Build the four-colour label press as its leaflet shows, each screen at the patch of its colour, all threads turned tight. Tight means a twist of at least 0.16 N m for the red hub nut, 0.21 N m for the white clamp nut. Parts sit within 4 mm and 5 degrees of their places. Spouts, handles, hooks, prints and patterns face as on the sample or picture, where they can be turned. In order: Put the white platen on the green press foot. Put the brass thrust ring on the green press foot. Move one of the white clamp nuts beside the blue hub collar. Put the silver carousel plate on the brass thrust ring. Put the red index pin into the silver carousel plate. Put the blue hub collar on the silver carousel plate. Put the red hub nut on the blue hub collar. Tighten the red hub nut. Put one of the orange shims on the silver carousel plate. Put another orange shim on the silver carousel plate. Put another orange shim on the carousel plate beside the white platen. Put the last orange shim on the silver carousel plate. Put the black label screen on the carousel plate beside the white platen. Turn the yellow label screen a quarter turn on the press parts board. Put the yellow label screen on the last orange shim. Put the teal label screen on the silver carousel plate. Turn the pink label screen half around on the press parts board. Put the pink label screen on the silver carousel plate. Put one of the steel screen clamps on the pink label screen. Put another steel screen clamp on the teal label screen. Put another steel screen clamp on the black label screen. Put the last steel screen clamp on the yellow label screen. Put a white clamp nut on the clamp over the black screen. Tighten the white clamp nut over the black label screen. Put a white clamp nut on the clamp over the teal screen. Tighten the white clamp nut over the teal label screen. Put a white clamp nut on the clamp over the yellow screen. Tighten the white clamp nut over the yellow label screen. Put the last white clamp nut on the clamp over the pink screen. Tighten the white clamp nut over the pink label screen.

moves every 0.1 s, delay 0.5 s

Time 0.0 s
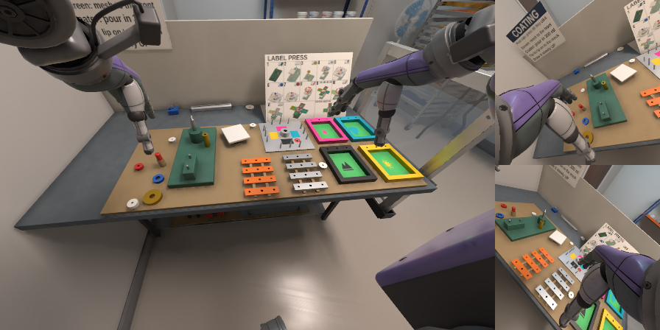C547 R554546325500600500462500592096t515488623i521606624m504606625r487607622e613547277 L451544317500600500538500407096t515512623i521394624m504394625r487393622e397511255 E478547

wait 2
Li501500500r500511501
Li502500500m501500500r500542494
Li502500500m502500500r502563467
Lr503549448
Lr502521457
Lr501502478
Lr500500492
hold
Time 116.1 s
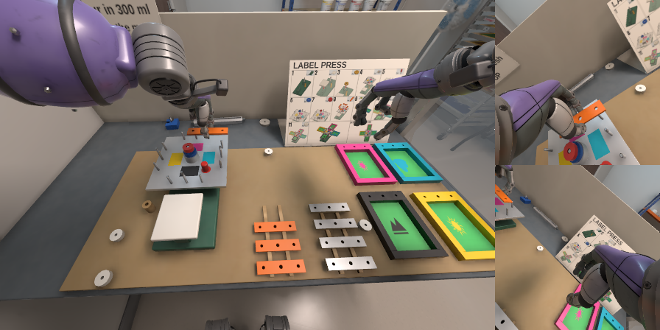C550 R569557330500600500470500595039t515520624i524574625m506573625r490540566e615550258 L468569344500600499504500400021t515471624i524435625m507435625r490458556e404507283 E497550

L500501500
hold
L500500500
L500501500501499500500
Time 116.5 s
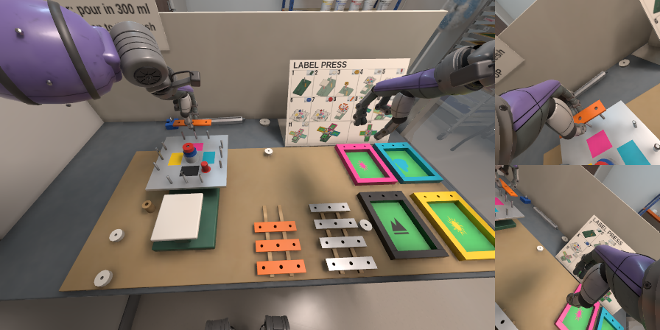C550 R569557330500600500470500595039t515520624i524574625m506573625r490540566e615550258 L456571355500600499504499400021t515471624i524435625m507435625r490458556e401510281 E498550

L500504500
L500506500501499499500
L500509500
L500510500
L500512500
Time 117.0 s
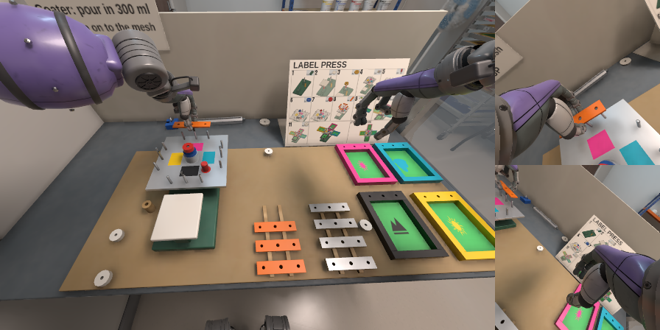C550 R569557330500600500470500595039t515520624i524574625m506573625r490540566e615550258 L455573355500600500504500400021t515471624i524435625m507435625r490458556e400511281 E497550

L500508500
L500505500
hold
hold
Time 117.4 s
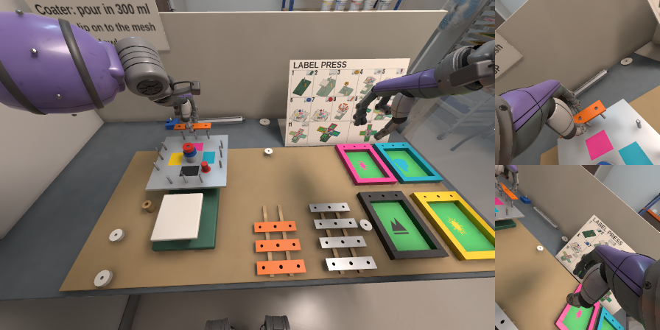C550 R569557330500600500470500595039t515520624i524574625m506573625r490540566e615550258 L455575356501600501506501400021t515471624i524435625m507435625r490458556e400513281 E497550

hold
L500503500
L500506500501500500500
L500510500e500501500
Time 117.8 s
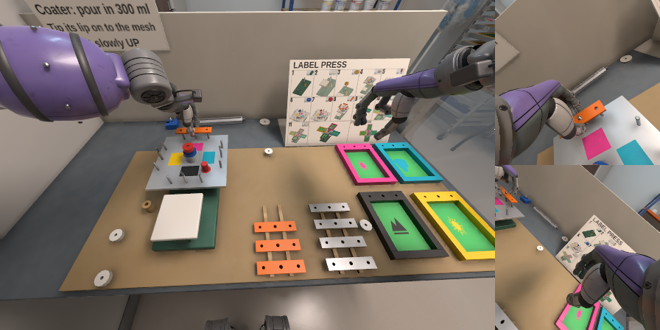C550 R569557330500600500470500595039t515520624i524574625m506573625r490540566e615550258 L455579356501600501506501400021t515471624i524435625m507435625r490458556e400514282 E497550

L500512500
L500511500
L500509500
L500505500t503480493i498511496m499509497r499499500
hold
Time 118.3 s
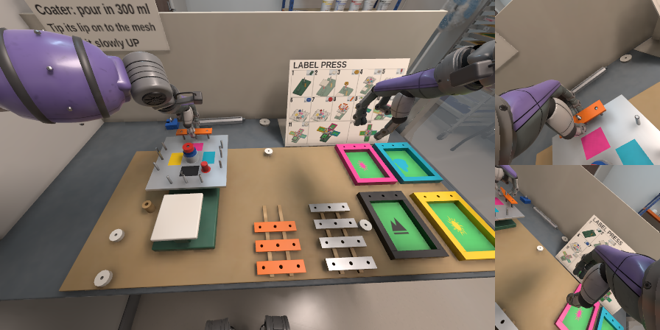C550 R569557330500600500470500595039t515520624i524574625m506573625r490540566e615550258 L455580356501600502506502400021t515471624i524435625m507435625r490458556e400515282 E497550

hold
Lt502485496i499508498m500507498
Lt501495499i500503499m500503499
Lt500501500i500499500m500499500
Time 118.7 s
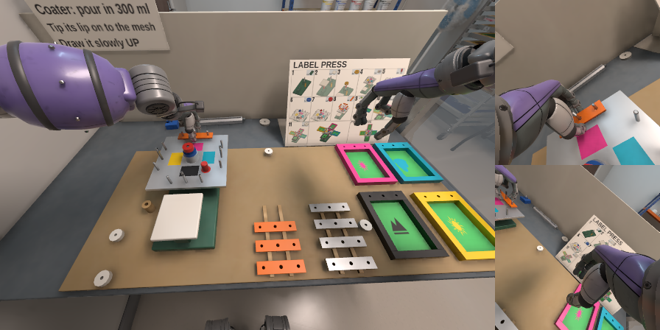C550 R569557330500600500470500595039t515520624i524574625m506573625r490540566e615549258 L455584356501600502506502400021t515471624i524435625m507435625r490458556e400516282 E497550

Lt500501500i500499500
Lt500502500i500498500m500498500
Lt500502500i500498500m500498500
Lt500503500i500498500m500498500
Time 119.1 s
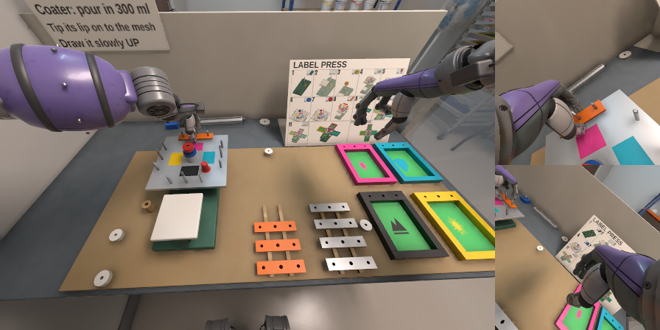C550 R569557330500600500470500595039t515520624i524574625m506573625r490540566e615549258 L455585356501600502506502400021t515471624i523435625m506434625r489457556e401517283 E497550

Li500499500
L500498500t500503500
L500488500
L501477500t500502500m500499500r500501502
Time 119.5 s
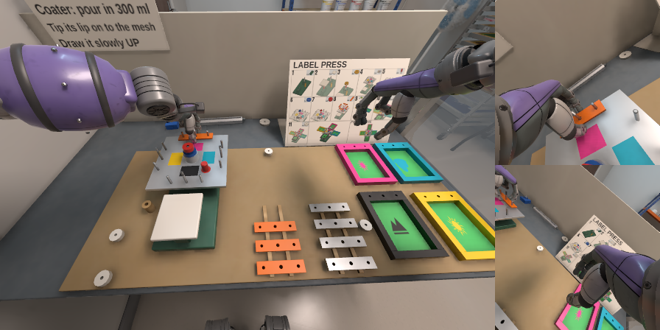C550 R569557330500600500470500595039t515520624i524574625m506573625r490540566e615549258 L455585356501600502506502400025t515473624i524432625m506432625r489457556e401517283 E497550

L503469497i500499500r501501505
L507468492r501501505e498482494
L518475481r500501505e503483498
L529483470r500501505e506486501
